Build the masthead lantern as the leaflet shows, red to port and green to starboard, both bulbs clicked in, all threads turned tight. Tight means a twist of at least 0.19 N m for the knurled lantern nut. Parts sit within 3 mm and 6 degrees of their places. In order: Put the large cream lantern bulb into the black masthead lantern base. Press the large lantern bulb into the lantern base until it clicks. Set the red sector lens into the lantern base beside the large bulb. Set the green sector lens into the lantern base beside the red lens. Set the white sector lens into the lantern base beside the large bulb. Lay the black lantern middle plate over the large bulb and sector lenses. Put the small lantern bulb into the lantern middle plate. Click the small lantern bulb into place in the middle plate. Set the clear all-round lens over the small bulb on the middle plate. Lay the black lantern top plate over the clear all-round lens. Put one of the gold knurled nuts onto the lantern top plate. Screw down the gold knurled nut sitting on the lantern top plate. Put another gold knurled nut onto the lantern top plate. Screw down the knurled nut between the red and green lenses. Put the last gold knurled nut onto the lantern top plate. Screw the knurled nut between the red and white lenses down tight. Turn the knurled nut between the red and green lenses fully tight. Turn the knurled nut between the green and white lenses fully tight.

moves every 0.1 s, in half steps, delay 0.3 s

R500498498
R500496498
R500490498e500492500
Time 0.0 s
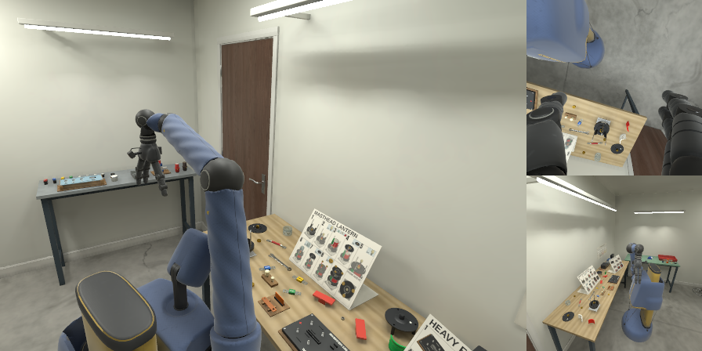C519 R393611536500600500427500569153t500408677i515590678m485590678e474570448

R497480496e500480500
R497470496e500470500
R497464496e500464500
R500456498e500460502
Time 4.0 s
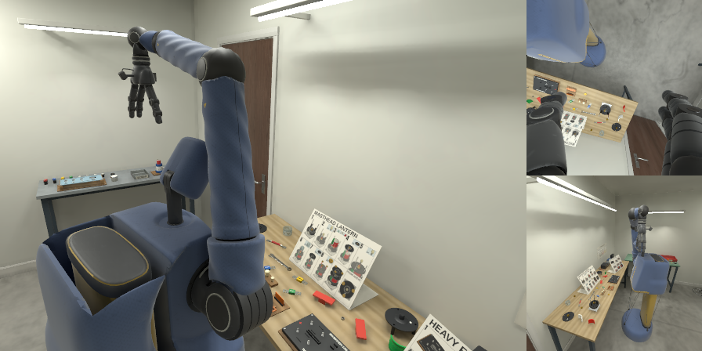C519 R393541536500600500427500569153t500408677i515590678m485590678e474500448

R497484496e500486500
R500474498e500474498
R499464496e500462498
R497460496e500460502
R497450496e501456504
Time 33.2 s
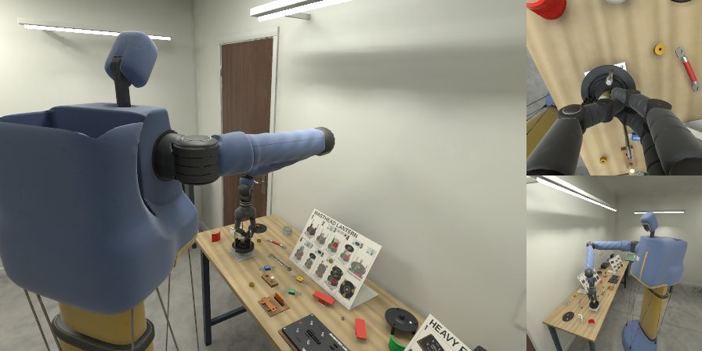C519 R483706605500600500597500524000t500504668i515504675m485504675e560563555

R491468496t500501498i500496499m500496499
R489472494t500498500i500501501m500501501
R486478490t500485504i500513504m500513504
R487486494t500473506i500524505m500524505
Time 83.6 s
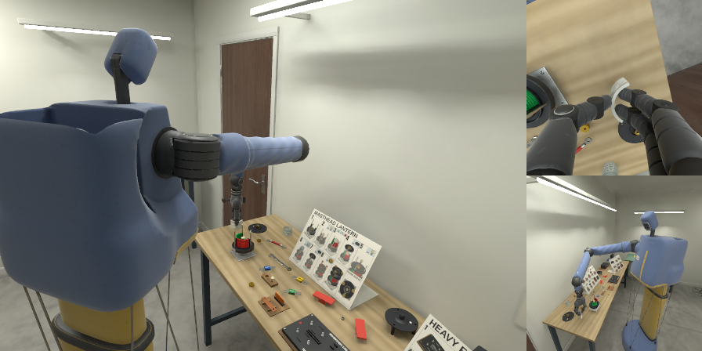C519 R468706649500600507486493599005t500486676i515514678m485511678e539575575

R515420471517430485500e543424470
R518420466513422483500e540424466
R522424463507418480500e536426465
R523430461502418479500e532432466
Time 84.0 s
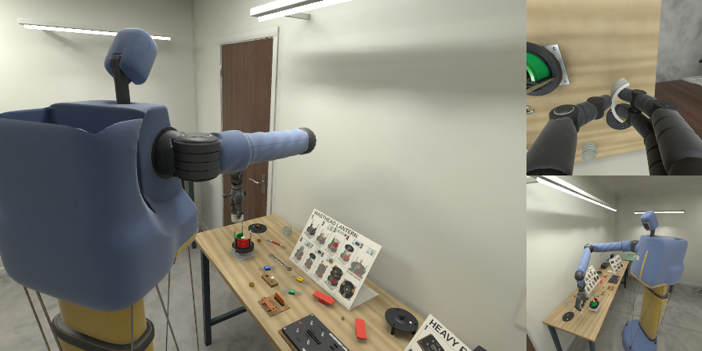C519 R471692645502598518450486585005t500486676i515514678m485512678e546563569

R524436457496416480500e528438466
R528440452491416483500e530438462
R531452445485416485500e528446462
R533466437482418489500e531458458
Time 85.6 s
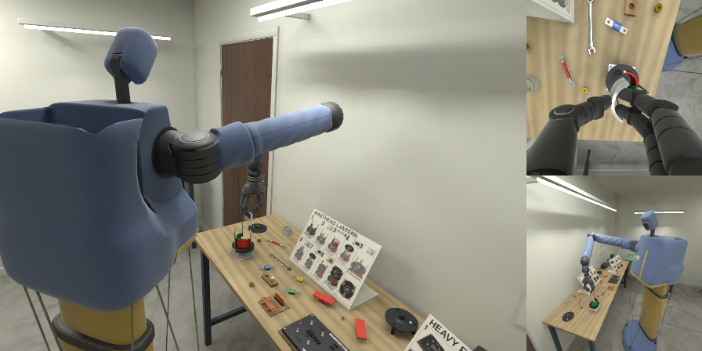C519 R490675609494600495419492442005t500486676i515514678m485512678e564537547

R493522497
R493538497i500492497m500494498
R495550497500500502500
R497560496e496540511
R497566496
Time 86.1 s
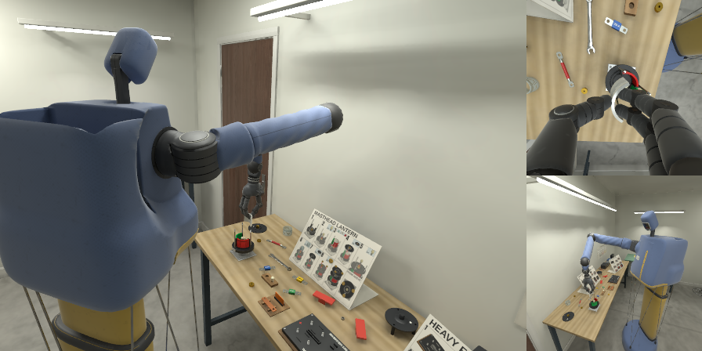C519 R489678609494600495419492442005t500486676i515514678m485512678e563540549

R498560500
R496554499
R498548498
R497544496
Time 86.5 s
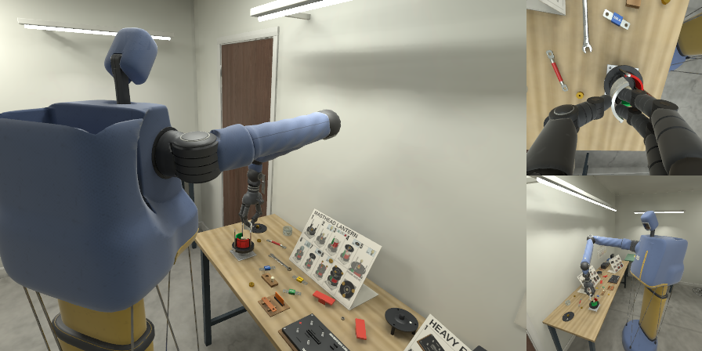C519 R489691609493600494419491442005t500486676i515514678m485512678e562548551

R498532498
R495522497e497514505
R493510497
R491504496
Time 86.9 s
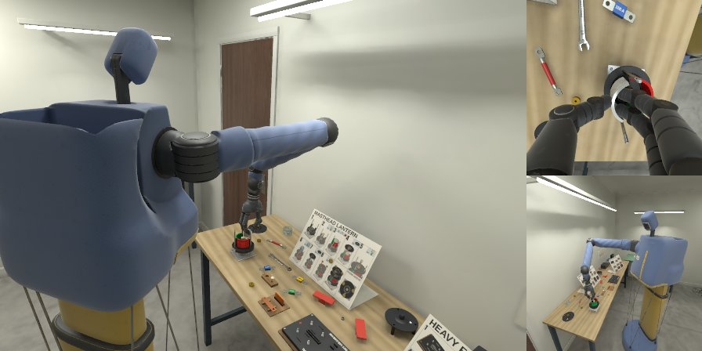C519 R489702609493600494419491442005t500486676i515514678m485512678e561555553

R493502497
R495508497
R498508498
R498506498e506526497
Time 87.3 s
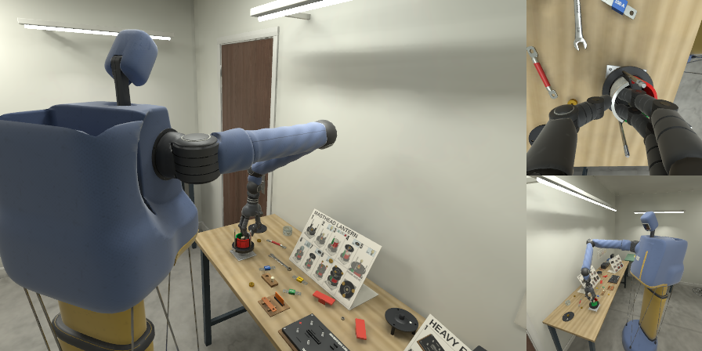C519 R488704608493600495419491442005t500486676i515514678m485512678e561556554

R498504498e507524495
R498502498
hold
hold
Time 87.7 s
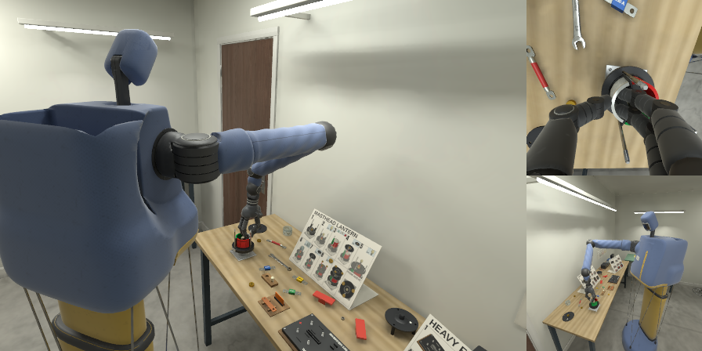C519 R488706608493600495419491442005t500486676i515514678m485512678e561559553

Rt500506498i500495498m500494498
Rt500502499i500498499m500498499
Rt500499500i500501500m500501500
Rt500498500i500502500m500502500
Rt500498500i500502500m500502500
hold
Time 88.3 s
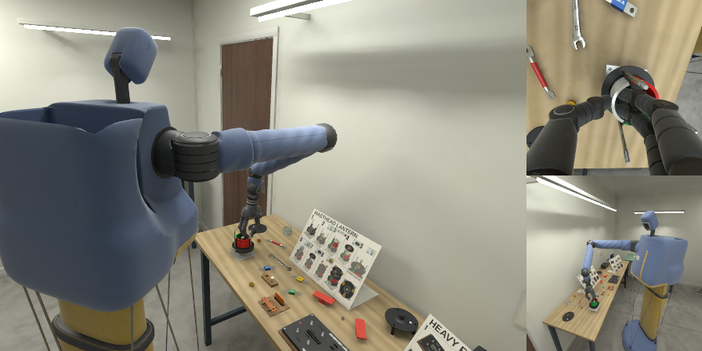C519 R488706608492600495419491442006t500485676i515514678m485513678e561559553

Rt500499500i500501500m500501500
R498496498
R498492498
R500484498i500499500m500501500
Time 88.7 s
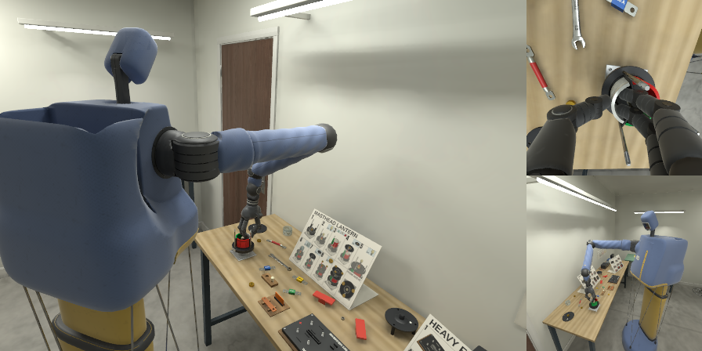C519 R488707608493600495419491442010t500483676i515516678m485514678e561559553

R498474498m500502500
R498462500i500499500
R496452501
R496440499t500499500i500501500
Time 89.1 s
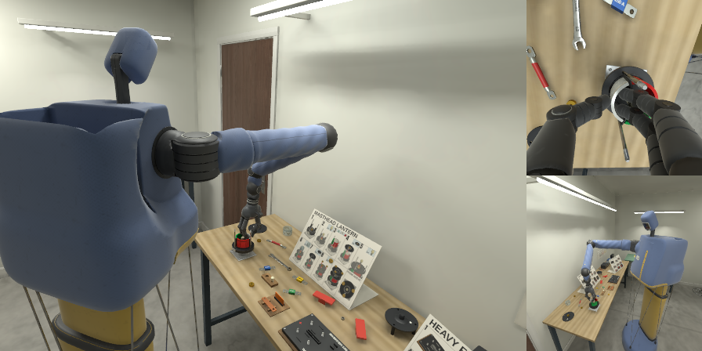C519 R488704608493600495419491442011t500483676i515516678m485515678e562558553

R497432496
R498432498e502458491
R498444498
R496456501
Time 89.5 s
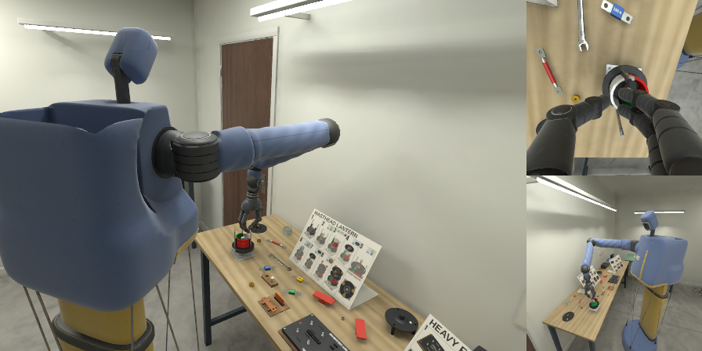C519 R488693608493600495419491442012t500482676i515516678m485517678e564551550

R498470498
R496482499
hold
hold
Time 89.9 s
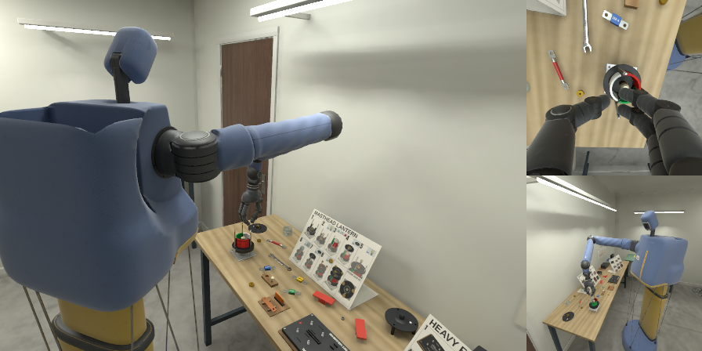C519 R488684608493600495419491442012t500482676i515517678m485517678e564545548

hold
R500494508502502498500t500491500i500509500m500509500
R502490520506504497500t500482500i500517500m500518500
R504484534513504495500t500483500i500517500m500517500
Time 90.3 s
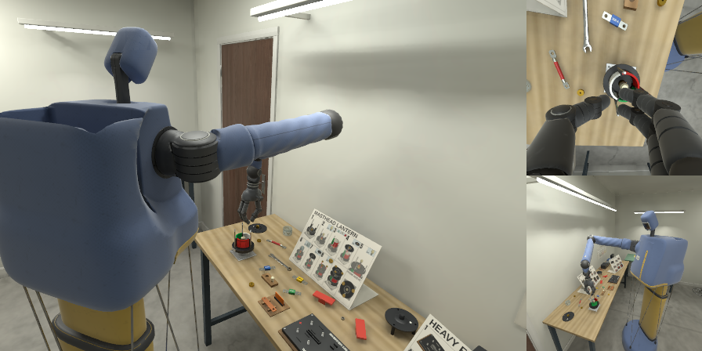C519 R488683608493600495419491442012t500482676i515517678m485517678e564545549

R507482548519506492500
R508480566524510489500e495490505
R509484580528514489500e490498512
R511498594530518488500e489510516
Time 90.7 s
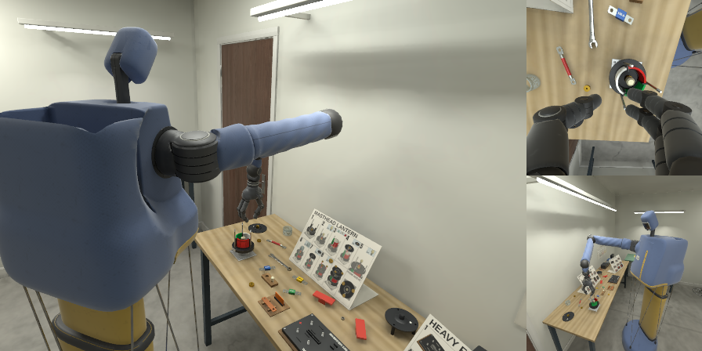C519 R490681615496600503417498444047t500464676i515534678m485534678e564544549

R513514601529520491500e482522526
R511532604522520496500e478536533
R513542601512522500500e471548540
R511550602501522504500e457552553
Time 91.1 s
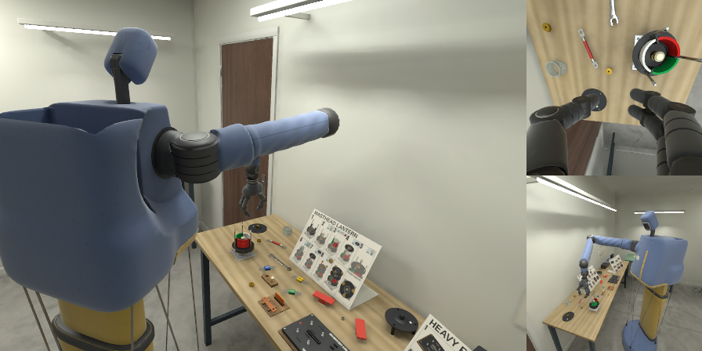C519 R493681635505597522411514456050t500463676i515535678m485535678e560545554

R508550600489522508500e439550566
R506546599481520510500
R505544591477518508500
R504538579479514506500
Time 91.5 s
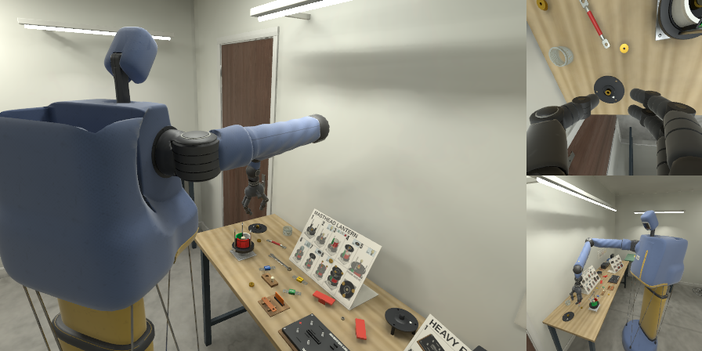C519 R496691656506598521405512470050t500463676i515535678m485535678e551553565

R505534568482512503500
R504528554486508503500
R500520543492506501500
R500514531496504501500
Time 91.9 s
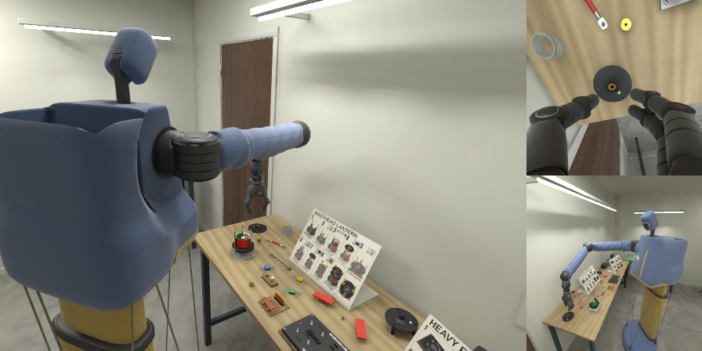C519 R498700673502600505402503480050t500463676i515535678m485535678e534563579

R500508522498504500500
hold
hold
R498496498
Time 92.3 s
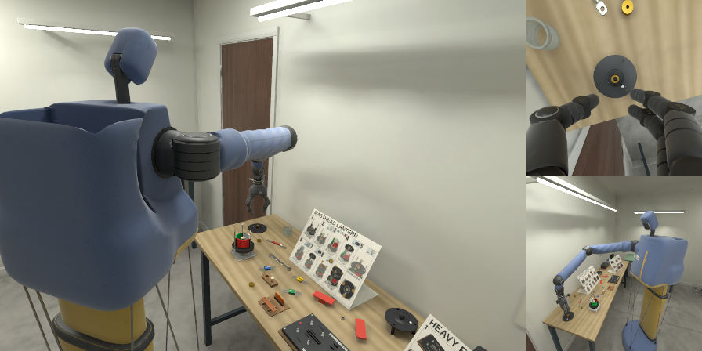C519 R498704680500600500401500483050t500463676i515535678m485535678e524568585

hold
R498498498
R499508494500498498500
R500518488
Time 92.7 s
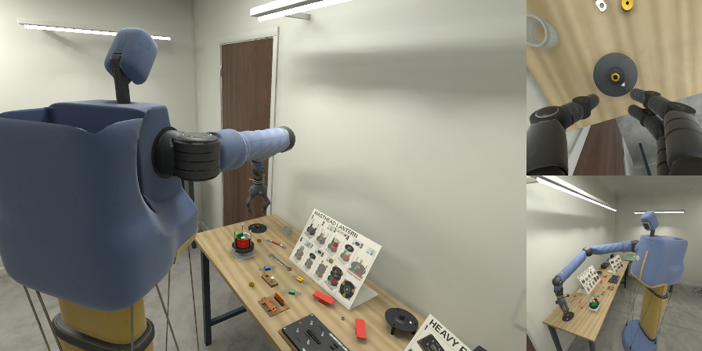C519 R498704681500600500401500483050t500463676i515535678m485535678e523569586

R500530480500498500500e500520498
R501540475502498500500e505524495
R503550475502496500500e502534498
R502554477
R501552484500498500500
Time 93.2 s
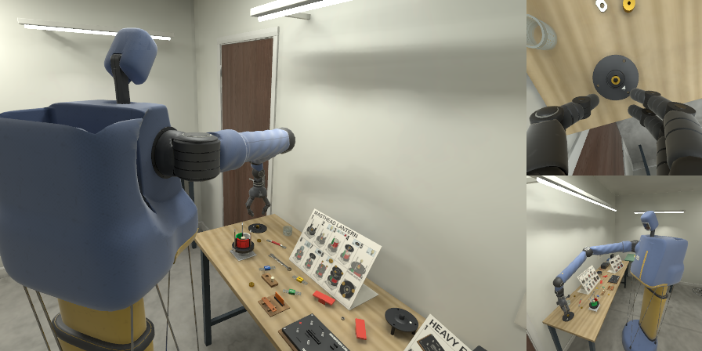C519 R498709678500600500402500482050t500463676i515535678m485535678e524571585

R499544492
R497532496
R497524496
R498516498
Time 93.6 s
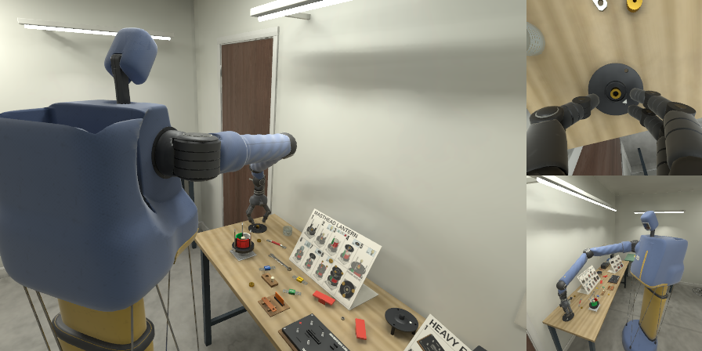C519 R499721675500600500402500480050t500463676i515535678m485535678e524578584

R498514498
R500508498
hold
hold
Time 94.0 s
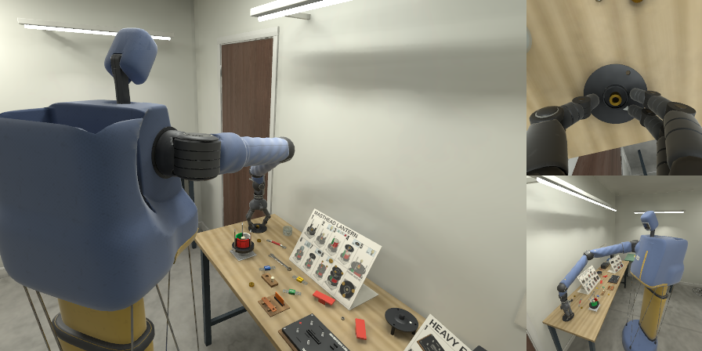C519 R499726675501600500402500480050t500463676i515535678m485535678e523581584

R498500498i500501501m500501501
R498496498t500503501i500497501m500497501
Rt500504500i500496500m500496500
R497496496t500505500i500495500m500495500
